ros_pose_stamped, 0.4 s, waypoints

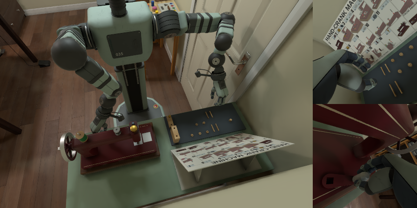R 390 -198 95, 0 1 -100, 50 -87 -1, 10, tips 13 26 104, 21 49 105, 5 49 105, -8 34 50. L 395 377 189, 2 0 -100, -99 -16 -2, 26, tips 13 -20 104, 20 -59 105, 5 -59 105, -8 -34 55. Base. Camera 750 -8 849, -52 13 -85, 24 97 0
right_pose: {position: {x: 0.3902, y: -0.1984, z: 0.0954}, orientation: {x: -0.966, y: -0.258, z: -0.001, w: 0.005}}
right_gripper: {position: 0.0104}
right_thumb: {thumb_x: 0.0129, thumb_y: 0.0265, thumb_z: 0.1037}
right_index: {index_x: 0.0206, index_y: 0.0495, index_z: 0.1053}
right_middle: {middle_x: 0.0055, middle_y: 0.0495, middle_z: 0.1049}
right_ring: {ring_x: -0.0084, ring_y: 0.0340, ring_z: 0.0501}
left_pose: {position: {x: 0.3952, y: 0.3767, z: 0.1888}, orientation: {x: -0.762, y: 0.647, z: -0.007, w: 0.007}}
left_gripper: {position: 0.0259}
left_thumb: {thumb_x: 0.0129, thumb_y: -0.0201, thumb_z: 0.1044}
left_index: {index_x: 0.0196, index_y: -0.0586, index_z: 0.1053}
left_middle: {middle_x: 0.0054, middle_y: -0.0586, middle_z: 0.1050}
left_ring: {ring_x: -0.0084, ring_y: -0.0340, ring_z: 0.0554}
base: {forward: 0.0000, left: 0.0000, turn_left: 0.000}

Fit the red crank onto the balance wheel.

right_pose: {position: {x: 0.3901, y: -0.2006, z: 0.1313}, orientation: {x: -0.964, y: -0.262, z: -0.013, w: 0.034}}
right_gripper: {position: 0.0000}
right_thumb: {thumb_x: 0.0148, thumb_y: 0.0440, thumb_z: 0.0974}
right_index: {index_x: 0.0185, index_y: 0.0400, index_z: 0.1020}
right_middle: {middle_x: 0.0045, middle_y: 0.0424, middle_z: 0.1014}
right_ring: {ring_x: -0.0084, ring_y: 0.0350, ring_z: 0.0471}
left_pose: {position: {x: 0.3951, y: 0.3767, z: 0.1888}, orientation: {x: -0.762, y: 0.647, z: -0.007, w: 0.007}}
left_gripper: {position: 0.0261}
left_thumb: {thumb_x: 0.0130, thumb_y: -0.0202, thumb_z: 0.1044}
left_index: {index_x: 0.0196, index_y: -0.0593, index_z: 0.1053}
left_middle: {middle_x: 0.0055, middle_y: -0.0585, middle_z: 0.1051}
left_ring: {ring_x: -0.0083, ring_y: -0.0340, ring_z: 0.0555}
base: {forward: 0.0000, left: -0.0002, turn_left: 0.000}
